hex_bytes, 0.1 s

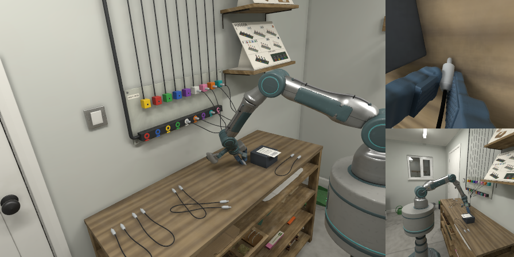R 226 694 1238, 37 82 44, -84 49 -21, 11. Base. Camera 716, -3 35 94, 100 9 0

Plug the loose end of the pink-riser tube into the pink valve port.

7E67E87CD800800800FFF800800800
